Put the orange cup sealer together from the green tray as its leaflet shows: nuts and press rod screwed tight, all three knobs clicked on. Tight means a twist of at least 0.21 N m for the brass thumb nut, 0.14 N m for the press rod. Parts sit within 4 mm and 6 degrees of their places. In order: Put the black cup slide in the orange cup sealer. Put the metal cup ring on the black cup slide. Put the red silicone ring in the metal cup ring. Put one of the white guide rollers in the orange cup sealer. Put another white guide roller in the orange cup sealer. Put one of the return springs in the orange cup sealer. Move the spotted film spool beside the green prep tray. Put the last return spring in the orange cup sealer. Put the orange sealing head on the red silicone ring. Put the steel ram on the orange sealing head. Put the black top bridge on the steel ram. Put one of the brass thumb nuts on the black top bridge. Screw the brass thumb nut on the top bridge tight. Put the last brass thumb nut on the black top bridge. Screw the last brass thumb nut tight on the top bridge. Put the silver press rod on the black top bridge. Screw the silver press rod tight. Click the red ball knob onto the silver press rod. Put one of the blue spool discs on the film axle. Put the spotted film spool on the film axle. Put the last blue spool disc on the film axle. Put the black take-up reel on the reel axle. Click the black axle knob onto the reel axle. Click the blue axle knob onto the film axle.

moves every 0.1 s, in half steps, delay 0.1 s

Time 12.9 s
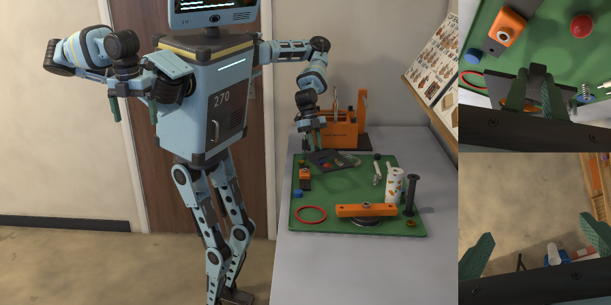C525 R427598522500600500594500466110e366558568 L577679630515589456595500531019e590597720

B497467546
B497465548
B496464550
B496464551
B497465550
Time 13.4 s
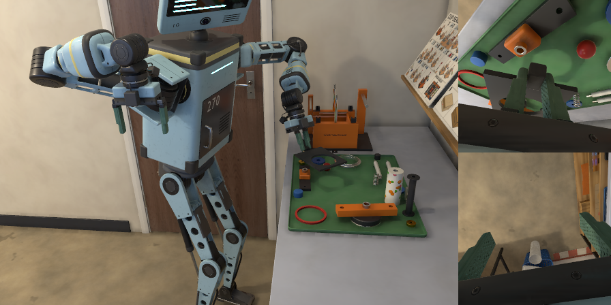C525 R438598501500600500599500483110e370558536 L566679633522589459588500547019e564597725

B497466547
B497468544
B497470541
B497474536
B497479530
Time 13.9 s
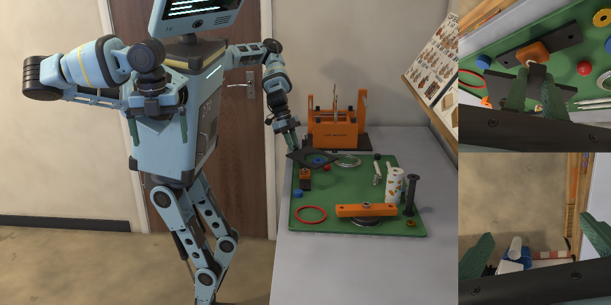C525 R452598483500600500600500500110e379558505 L555679635529589464578499562019e537597725

B498484524
B499488517
B499493509
hold
hold
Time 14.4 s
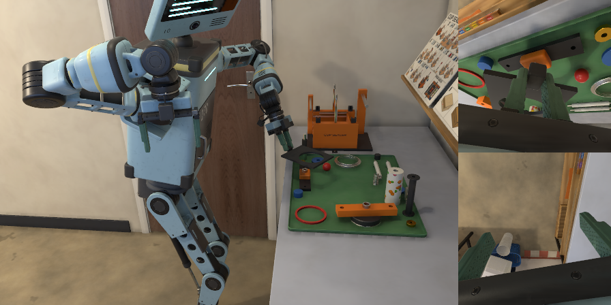C525 R460598475500600500600500509110e385558491 L550679636532589466573499568019e524597724

hold
hold
hold
hold
hold
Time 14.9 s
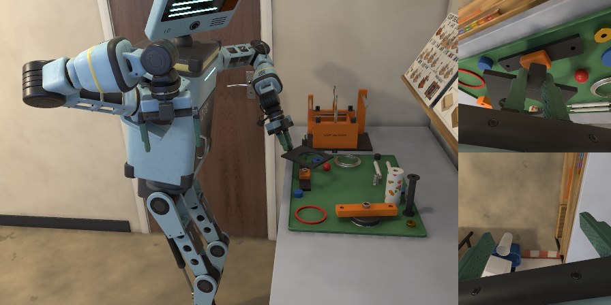C525 R459598476500600500600500508110e385558491 L550679636532589466573500568019e524597724

hold
L499492514
L499482532500498500500
L498470556500492500500
L495464577500486500500
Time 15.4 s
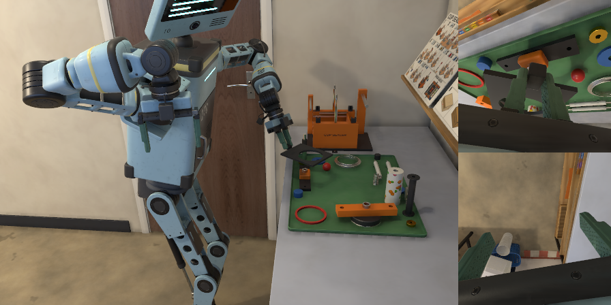C525 R460598475500600500600500508110e385558491 L550677639532589467573500569019e521596727

L491462591500484500500
L486464598501482502500
L482468600501480502500
L480474599500480500500
L475482599500480500500
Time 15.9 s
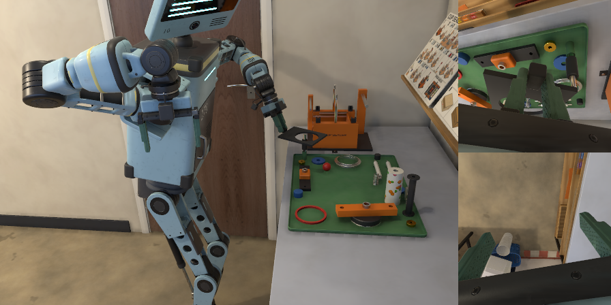C525 R459598476500600500600500508110e385558491 L547667664536589472561500579019e494594744

L472488601500480500500e366522521
L466496599500480500500e365520510
L463504596500480500500e377506499
L458510597502478499500
L454518594502478499500e397484484
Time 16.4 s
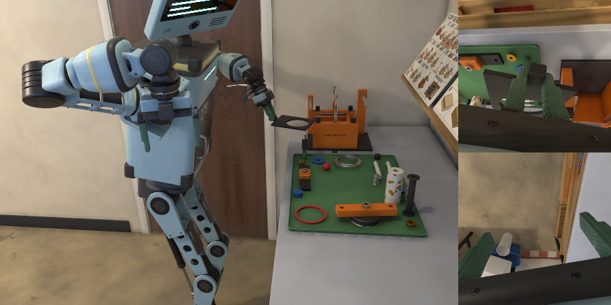C525 R459598476500600500600500508110e385558491 L538665691540589479545501589019e458597749

L453522590499480498500e416460483
L451530587499480498500e440440484
L454532581499480498500e464434487
L462534574499482498500e488440490
L490528559501486497500e516462501
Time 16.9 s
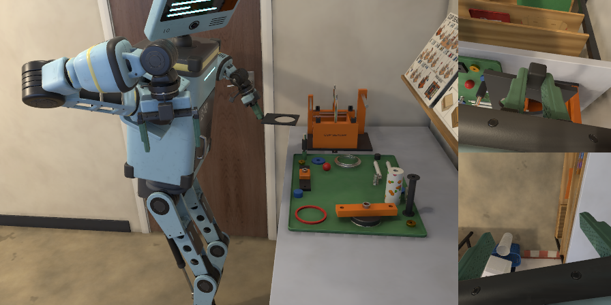C525 R459598476500600500600500509110e385558491 L526672716544589487527500596019e438586746

L521524541502488499500e541488510
L552514518500492500500e558508517
L567508503500494500500
L557502497
L537500494
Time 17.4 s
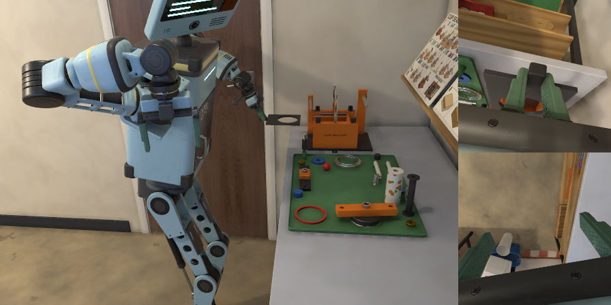C525 R459598476500600500600500508110e385558491 L533678725545589492517500599019e449583748

L518498495
hold
L500498500499500498500
hold
hold
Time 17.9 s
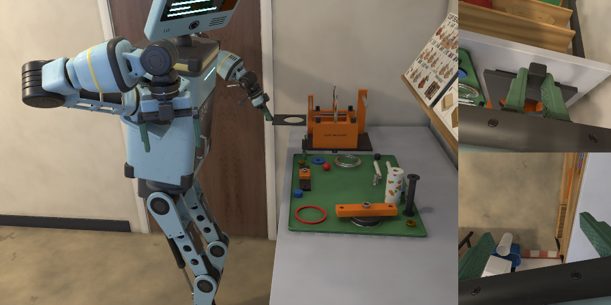C525 R459598476500600500600500509110e385558491 L538678724546589492517500599019e453585749

hold
L503500505
L506498508501502497500
L508498507
L508498507501502497500
L510498506
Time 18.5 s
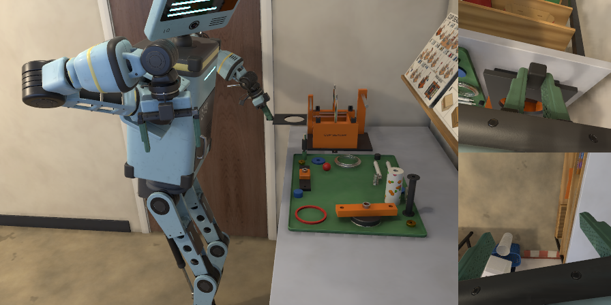C525 R459598476500600500600500508110e385558491 L539678726546588492518500598019e454585749

L512498505500504500500
L511500503500504500500
L511500503
L509498504501504497500
L509498504
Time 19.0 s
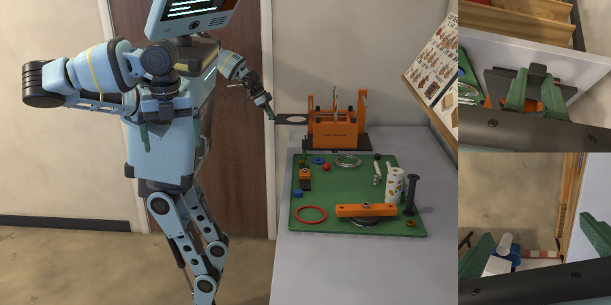C525 R459598476500600500600500508110e385558491 L542678727546588491520499598019e456585749

L511500503500502500500
L513500502500502500500
L512498501
L511498499
L511498499
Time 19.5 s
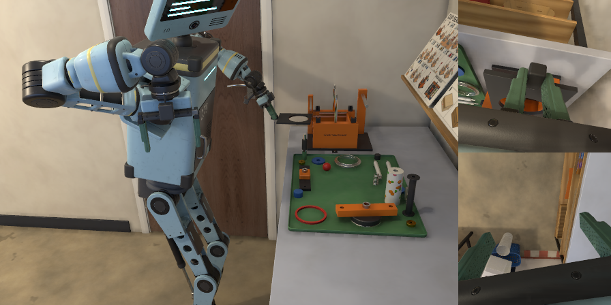C525 R459598476500600500600500508110e385558491 L545677728546588490523499597019e459585749

L510498502
L509498504
L508500503500498500500
L508500498500494500500
L507500496499492498500
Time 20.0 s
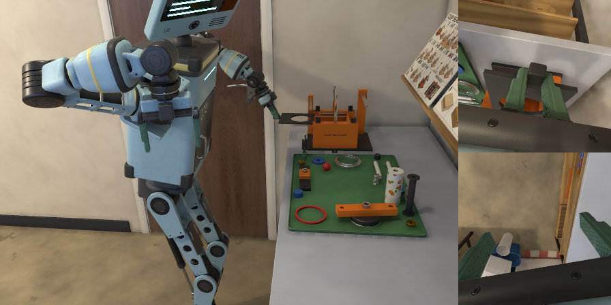C525 R459598476500600500600500508110e385558491 L548677727546588490523499597019e461586750

L506500495501492497500
L507500496502492499500
L509500495
L509502495500494500500
L506502495
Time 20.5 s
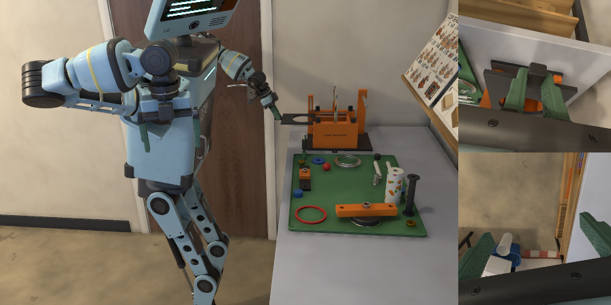C525 R459598476500600500600500508110e385558491 L550678725547588492519499598019e463587750

L504502498500496500500
hold
hold
L515502499
L531502495
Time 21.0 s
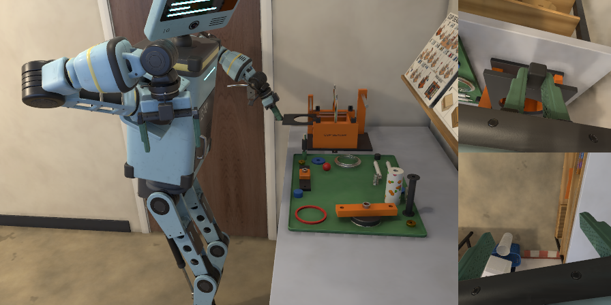C525 R459598476500600500600500508110e385558491 L550678724547588492518499598019e464588750

L548502493501496502500
L561502491
L566502492
L568502491
L568502491
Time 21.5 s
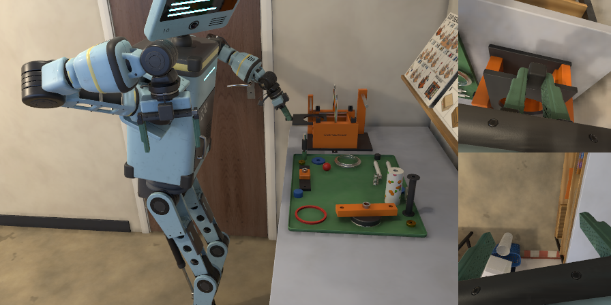C525 R459598475500600500600500508110e385558491 L565678721547588493517499599019e478593749

L569502493
L567502494
L565504495
L553504497
L536504499
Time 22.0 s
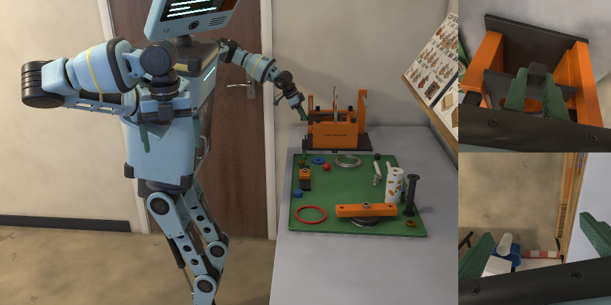C525 R459598475500600500600500508110e385558491 L583677718547588493516500599019e492597745

L519504501
L507504505
hold
hold
L502502504500500500511
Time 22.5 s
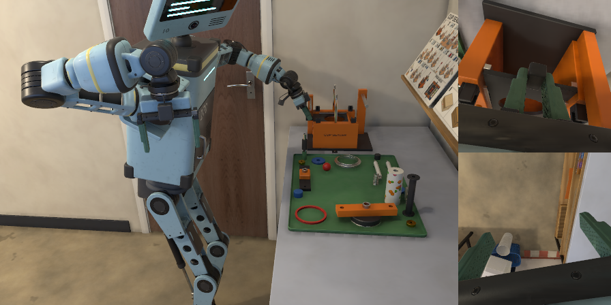C525 R459598475500600500600500509110e385558491 L586677718546588493516500599019e494598744

L499498503
L492486502
L482470500
L471452501
L464438505498496501496
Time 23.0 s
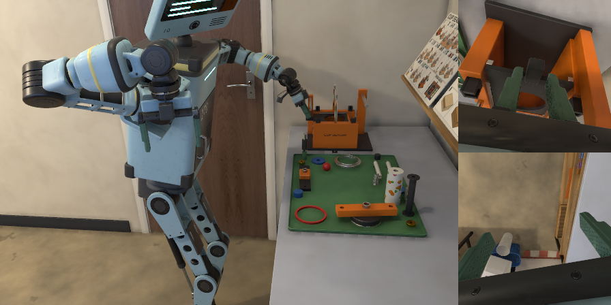C525 R459598476500600500600500508110e385558491 L582671718547588493516500599030e489596746

L452426512495488507500
L439422516490480512500
L428426522489474513500e428486513
L421436526488470515500
L422454528490474515500
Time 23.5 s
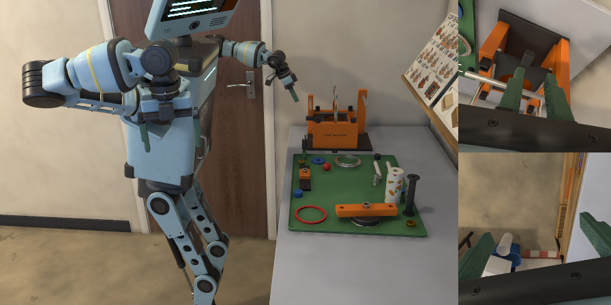C525 R459598476500600500600500509110e385558491 L567653723541591494499507600026e475591749

L427468529494482510500
L444484523497490506500
L464494517497494504500
L484498508498498501500
hold
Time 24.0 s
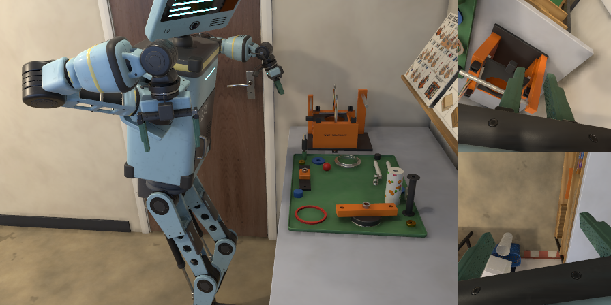C525 R459598476500600500600500508110e385558491 L552647729535593495485511598026e459588750

hold
L500500500 B500500499
B503498492
B508494480
B513490465
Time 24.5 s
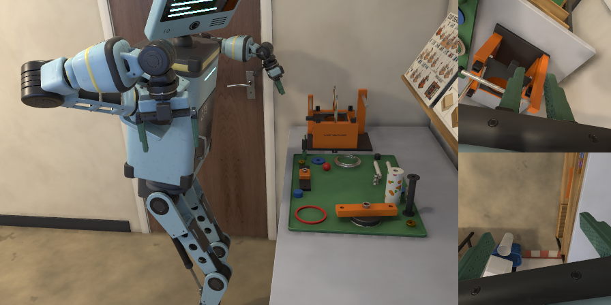C525 R457598475500600500600500507110e384558492 L554647727536593494487512599026e460588749

B518487452
B522483442
B524481434
B525479430
B526479428
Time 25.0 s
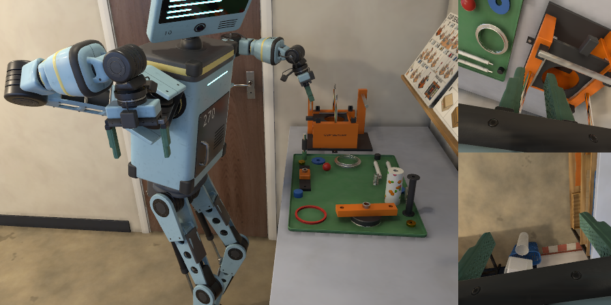C525 R440598465500600500599500486110e372558496 L587647691533593486508512599026e495588735

B526480430
B524481434
B521483442
B517487453
B512491466
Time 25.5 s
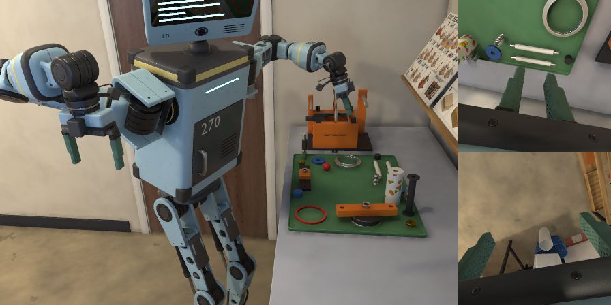C525 R416598458500600500593500462110e358558506 L614647642529593479532511594026e537588705

B507494479
hold
hold
hold
hold
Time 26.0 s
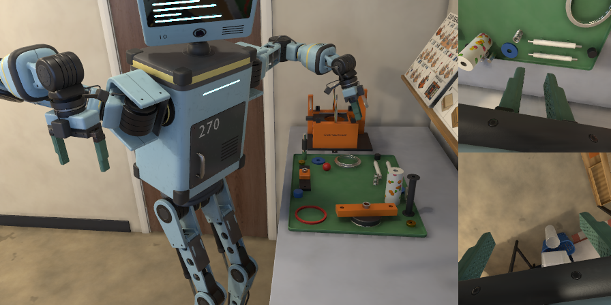C525 R411598458500600500590500457110e354558509 L618647631528593477537511592026e547588696

hold
hold
hold
hold
L496510514501498502500
L493520529499494503500
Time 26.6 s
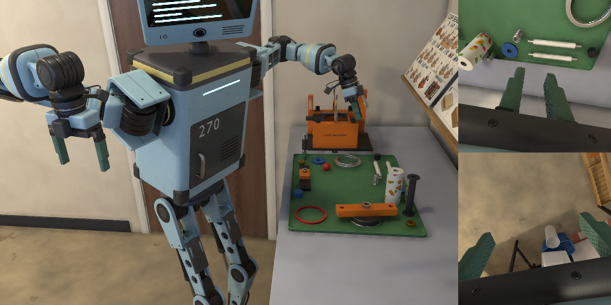C525 R411598458500600500590500457110e354558509 L618647631528593477537511592026e547588696

L488530542499484507500
L485538549500474513500
L485540549499470516500
L487540543499468516500
L487540541501468515500
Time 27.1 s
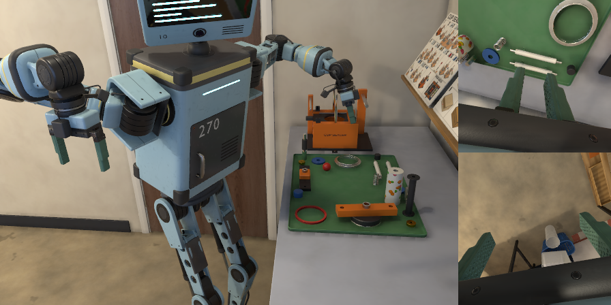C525 R411598458500600500590500457110e354558509 L615655642523596481519514597026e542587698

L486540539501468515500
L488540538503466514500e502504499
L487544536503466514500e505506497
L488546533505466513500e510504497
L489546531505466513500
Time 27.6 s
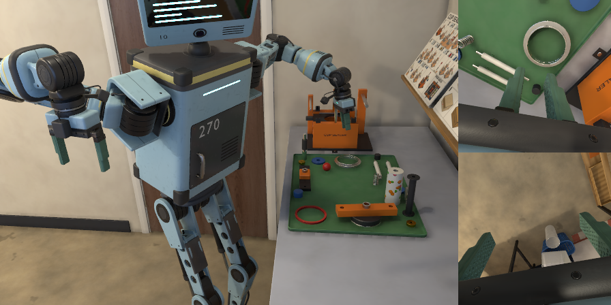C525 R411598458500600500590500457110e354559509 L611667652514598489486513598026e543587698

L492546527505468513500
L490550523507468512500
L491550518506466511500
L493554517506468511500
L496562514506474508500
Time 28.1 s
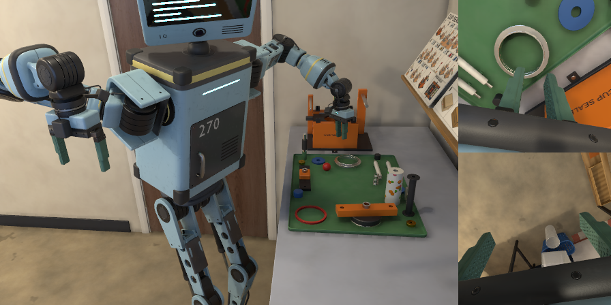C525 R411598458500600500591500457110e354558509 L609682660504600497452505587026e550588694

L496566509505482504500
L497554504502492504500
L499536503
L500516500
L500504500
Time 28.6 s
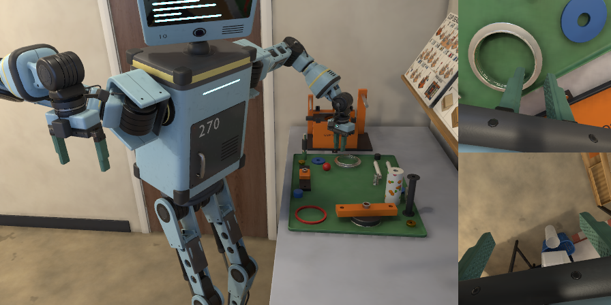C525 R411598458500600500590500457110e354558509 L608695662500600499442500582026e557591690

L500500500
hold
L500502500
L501510506
L502520512
L501530511500498500500
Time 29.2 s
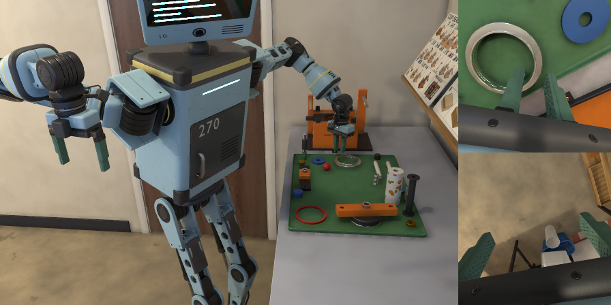C525 R411598458500600500590500457110e354558509 L608697662500600499442500582026e557591690

L501534502
L500530500
L500522500
L501512502
L498504501
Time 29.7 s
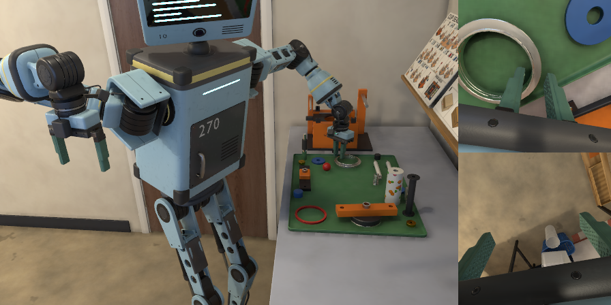C525 R411598458500600500590500457110e354558509 L608705663500600499442500581026e561594687

hold
L500500500502500499474
hold
hold
hold
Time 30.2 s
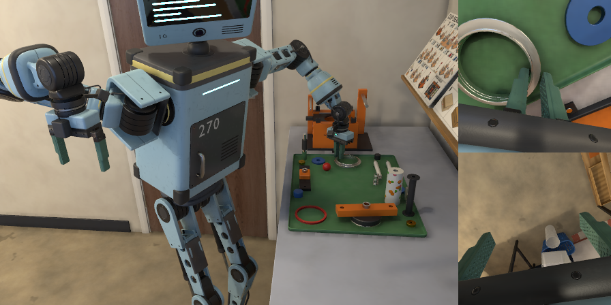C525 R411598458500600500590500457110e354558509 L608705663500600500442500581011e561594687

hold
hold
L500484500
L500462500
L500434500e460486528
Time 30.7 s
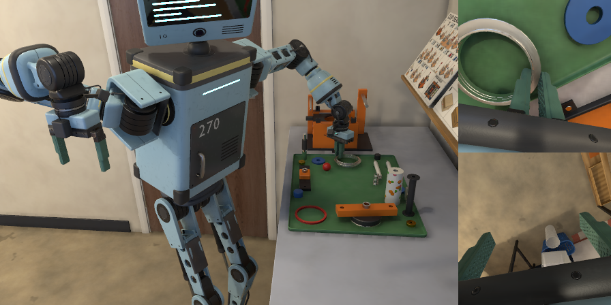C525 R411598458500600500590500457110e354558509 L608703663500600500442500581011e561593687

L500412500
L502400499
L504394500498498501500
L511394503500496500500e463488520
L520396508500494500500e473492512
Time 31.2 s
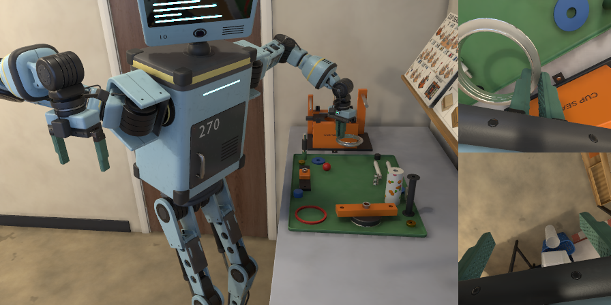C525 R411598458500600500590500457110e354558509 L609677664500600500441500581011e549588695

L532400513500494500500e489496506
L541406517501494502500e505502497
L560412523500494500500
L569428527501494502500
L579432533502494499500
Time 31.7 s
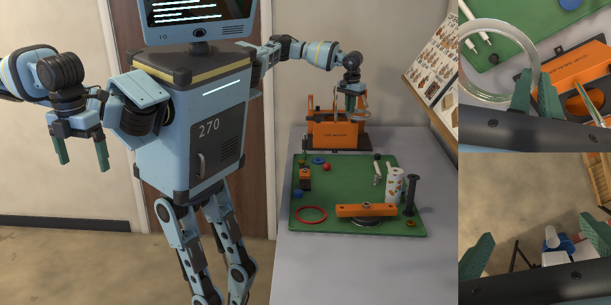C525 R411598458500600500591500457110e354558509 L620651668500600500436500577011e547587696

L580440540502496499500
L572440550502496499500
L560436559502494499500
L537436571502494499500
L511438580502494499500
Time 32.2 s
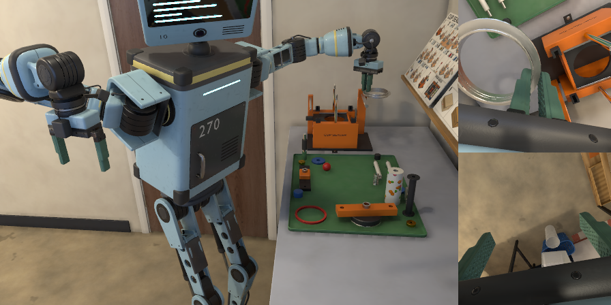C525 R411598458500600500590500457110e354558509 L638633681500600500433500574011e561589687

L478446584502494499500
L452456581502494499500
L434464577502494499500e445496538
L425474571502494499500e432494543
L417486566501494502500e420478542
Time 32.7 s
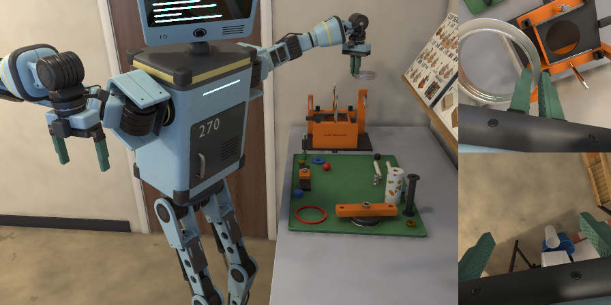C525 R411598458500600500590500457110e354558509 L628621703501600500429500570011e556587690

L413498562501494502500e412462539
L419520556500494500500e413468532
L429546549499494498500
L449574536498494501500
L469594523498494501500
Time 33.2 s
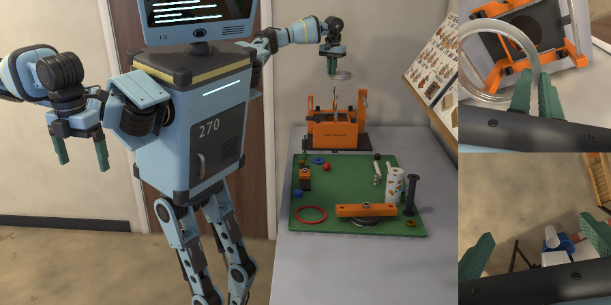C525 R410598458500600500590500457110e354558509 L607627719501600501425500566011e534582700

L485604510e481530508
L494606505500498500500e496534505
L499604503e503530501
L500602500e511528499
L500596500e510526497
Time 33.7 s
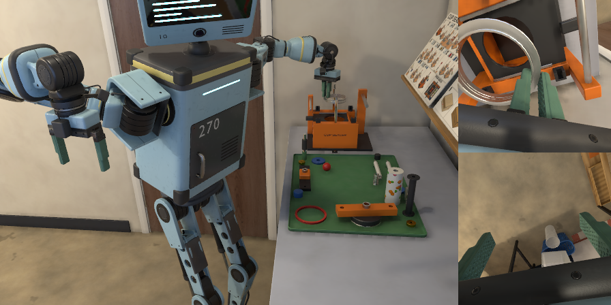C525 R411598458500600500590500457110e354558509 L604656721500600501423499564011e530589702

L500584500e512526496
L500560500
L501538502
L500518500
hold
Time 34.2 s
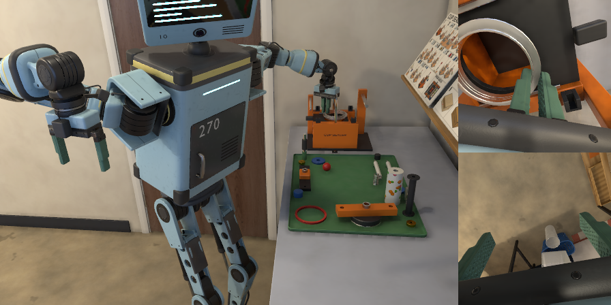C525 R411598458500600500590500457110e354558509 L604673721500600501423499564011e533595701

L500498500
hold
hold
L498500496499500498500
L496502493497500499500
L497506495
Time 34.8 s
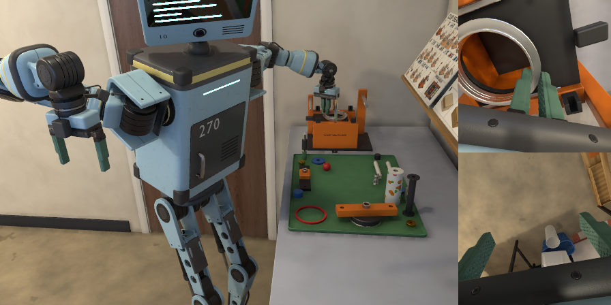C525 R411598458500600500590500457110e354558509 L604674721500600501423500564011e533595701

L499510498
L500510500
L500510500
L500510500
L500508500
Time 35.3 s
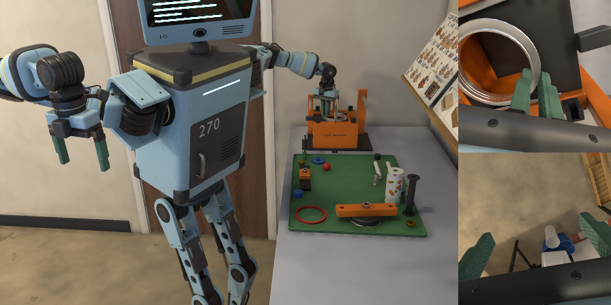C525 R411598458500600500590500457110e354558509 L604676720500600500423500564011e534595701

L500504500
hold
hold
L500502500500500500510
L500502500500500500509
hold
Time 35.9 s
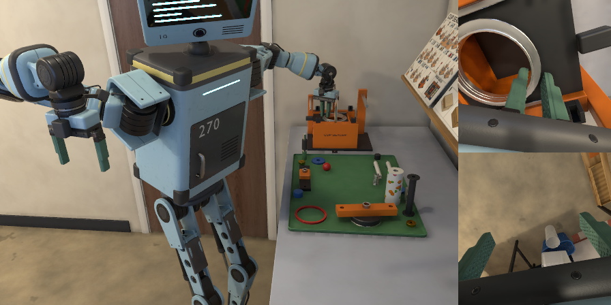C525 R411598458500600500590500457110e354558509 L603677720500600500423500564021e534596701

hold
L500492500
L500476500
L501452497
L502428495500498500500e482482505
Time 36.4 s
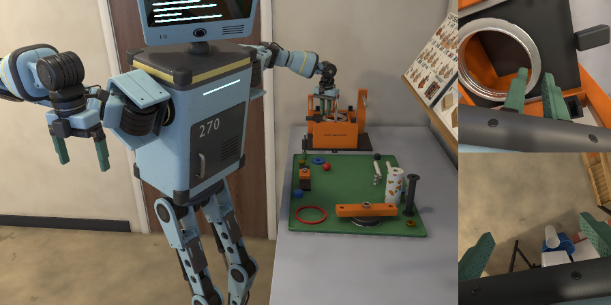C525 R411598458500600500590500457110e354558509 L604674720500600500423500564020e533595701

L504412486500494500503e482480505
L507404474500488500500e486474503
L512406458500486500500e494472501
L515412442498484501500e502476499
L517420430498482501500e510480497
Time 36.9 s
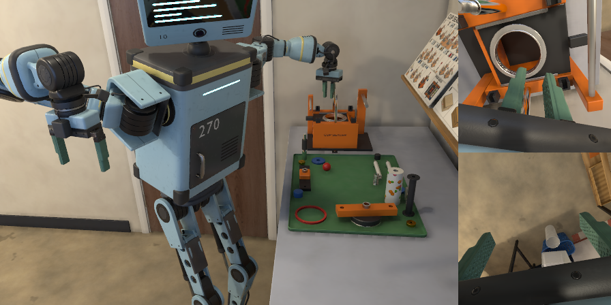C525 R411598458500600500590500457110e354558509 L605649713501600500418501557023e529588702

L520428422501482502500e518484495
L522438414501482502500e526490493
L524446408500482500500
L524454404498482501500
L521458403498482501500
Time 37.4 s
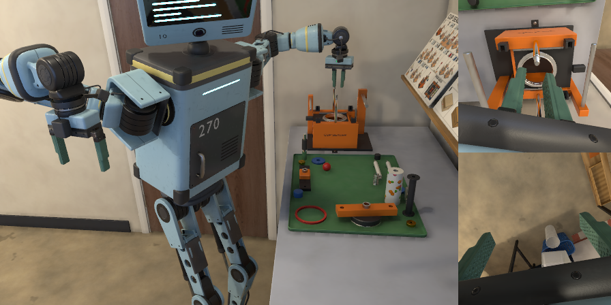C525 R411598458500600500590500457110e354558509 L611631690500600500409500542023e534584701

L518460400500482500500
L512462399500482500500
L507466397500484500500e548510479
L504470396500484500500e550512476
L499474394498482501500e553508472
